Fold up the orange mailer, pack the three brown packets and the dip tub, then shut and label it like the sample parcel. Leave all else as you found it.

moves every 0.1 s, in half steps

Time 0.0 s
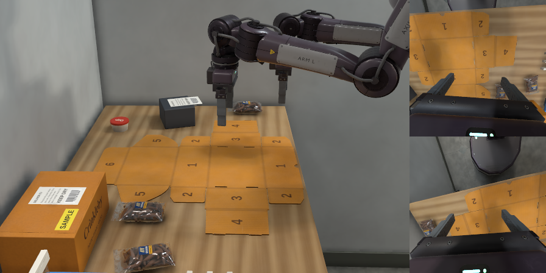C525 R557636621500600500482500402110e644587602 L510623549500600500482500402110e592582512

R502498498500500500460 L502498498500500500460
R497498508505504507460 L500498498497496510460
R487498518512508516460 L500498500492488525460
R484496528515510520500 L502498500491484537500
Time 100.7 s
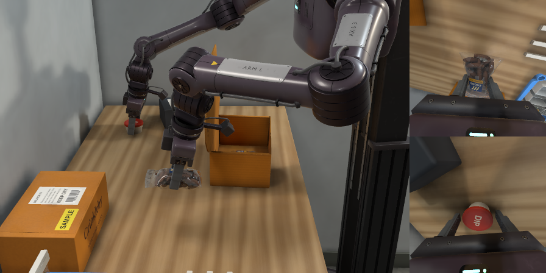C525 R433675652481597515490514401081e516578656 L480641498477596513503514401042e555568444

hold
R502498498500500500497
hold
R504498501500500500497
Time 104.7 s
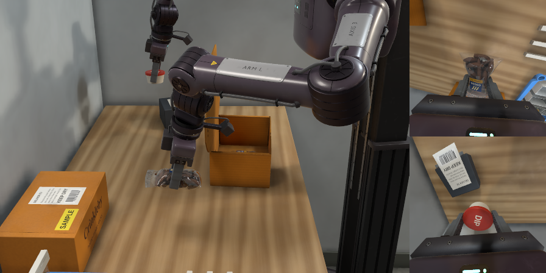C525 R454631654478597509497509400064e533558683 L480641498477596513503514401039e555568444

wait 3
L502500500
hold
hold
L502498500
hold
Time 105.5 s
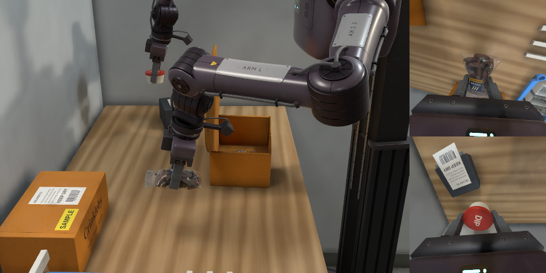C525 R454631654478597509497509400064e533558683 L480641498477596513503514401039e555569444

Re498496498 L502500498e494492503
Re498490498 Le497488504
R502500500e499484496 Le497486506
Re497482495 Le497484508
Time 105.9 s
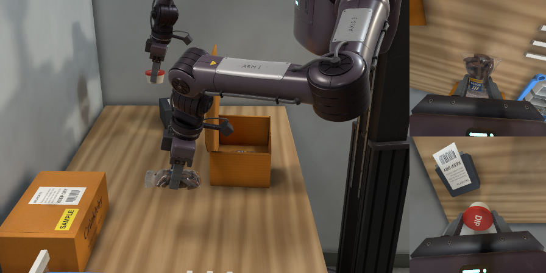C525 R454631654478597509497509400064e533555683 L480641498477596513503514401039e555566445

Re497480494 L502500500e497480508
Re497478494 Le497476508
R502498498500500502500e497476494 Le499476508
Re497476494 Le499478510
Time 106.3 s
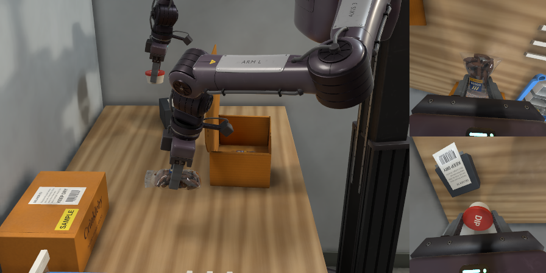C525 R454631655478597509497509400064e533550683 L480641498477596513503514401039e555561446

Re495476491 Le497476510
Re495478491 Le497476510
Re495480491 Le497478510
Re495484491 L502496500e497482508
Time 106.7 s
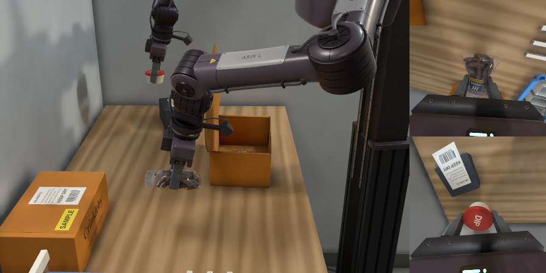C525 R454631655478597509497509400064e533544681 L480641498477596513503514401039e555555447

R504496499e495488493 Le497488508
Re495494493
hold
hold
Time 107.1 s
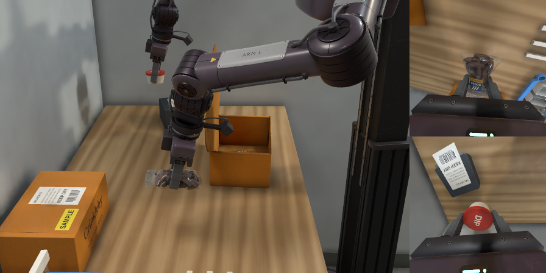C525 R454631654478597509497509400064e533542681 L480641498477596513503514401039e555553448

hold
hold
B495501497
B484502489
L506496499 B469504480
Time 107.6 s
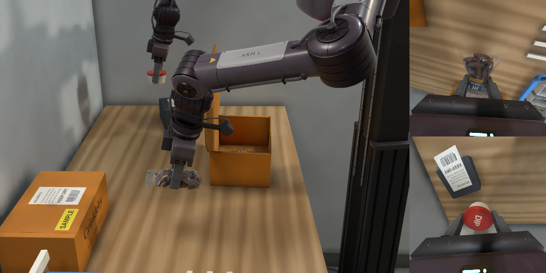C525 R457632656479597509495509400064e538542682 L480641500478597513502514401039e557553448

B456506472
B448507466
B443508463
B443508463
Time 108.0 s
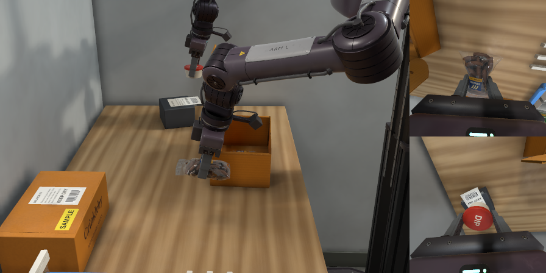C525 R491631668479597512485508401064e573542686 L499640510478596515492514401039e568553451

B448508466
B457507471
B468505478
B482502487
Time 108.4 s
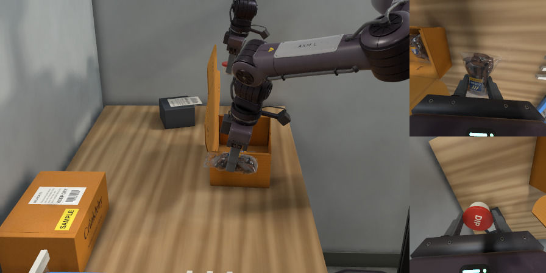C525 R521631676480597513476508403064e603542685 L514641517480596517483514402039e577553453

hold
hold
hold
hold
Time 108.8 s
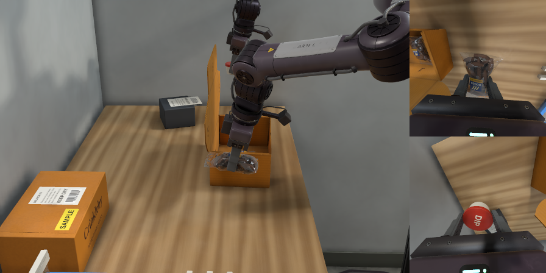C525 R521632677480597513476508403064e605542685 L513641518480597517483514403039e577553453

hold
hold
hold
hold
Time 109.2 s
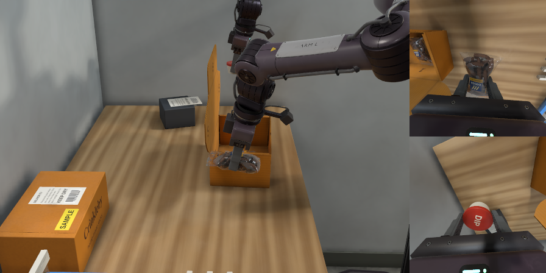C525 R523631676480597514476509403064e606542686 L515640518480596517482514403039e578553453

hold
hold
hold
hold
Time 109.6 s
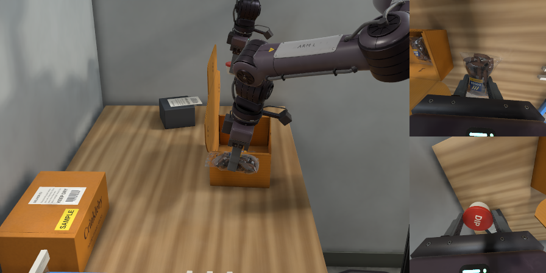C525 R522631676480597514476509403064e605542686 L514641518480596517482514403039e578553453

hold
Re501520492
Re506532489
Re506534487
